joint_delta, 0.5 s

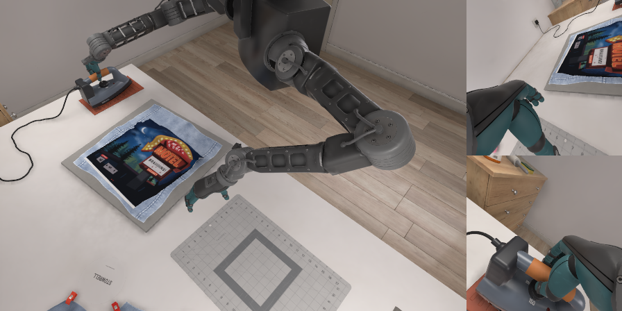R joints 48 50 -54 77 28 -82 86, 621 -472 122, -1 0 -100, 47 -88 0, 16, tips 16 32 123, 22 64 125, 5 61 125, -13 64 121. L joints 36 101 -73 139 30 -34 60, 350 345 143, -1 1 -100, -98 21 1, 96, tips 15 11 123, 22 -104 124, 4 -105 125, -12 -106 122. Torso joints 453. Base. Camera 466 851 986, -23 -59 -77, -93 36 1

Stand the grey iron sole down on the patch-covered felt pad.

R511508509525506471494485t500528489i498480492m500489495r501494498 L500497501499500498500499t500500500i499499500m500501500r500500500 B500500500
